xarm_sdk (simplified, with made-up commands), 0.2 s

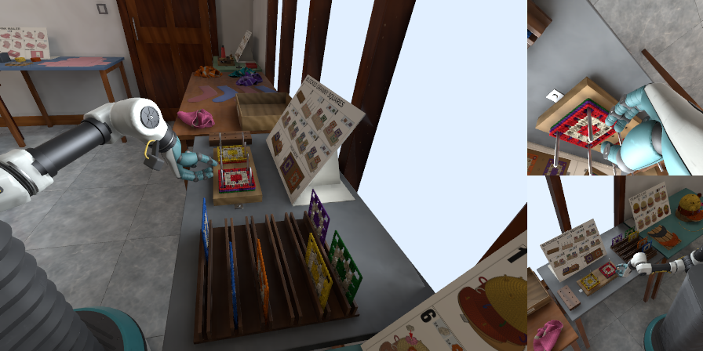R 468 -371 92, 72 -59 -38, -6 49 -87, 20, tips 15 30 124, 24 64 125, 6 64 125, -10 40 66, -21 39 59. Base. Camera -1 -700 445, 78 29 -56, 37 -93 3
arm.set_servo_cartesian([468.5, -370.6, 92.2, -113.6, 18.6, -137.3])
arm.set_gripper_position(174)
arm.move_thumb(14.8, 29.6, 124.1)
arm.move_index(23.5, 64.5, 125.1)
arm.move_middle(6.3, 64.0, 125.0)
arm.move_ring(-9.7, 40.4, 65.7)
arm.move_little(-21.4, 39.4, 59.4)
base.move(0.0, 0.0, 0.0)

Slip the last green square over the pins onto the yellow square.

arm.set_servo_cartesian([440.1, -407.8, 116.7, -111.2, 27.3, -153.4])
arm.set_gripper_position(178)
arm.move_thumb(14.9, 29.3, 124.1)
arm.move_index(23.5, 64.7, 125.1)
arm.move_middle(6.3, 64.2, 125.0)
arm.move_little(-21.3, 39.4, 59.6)
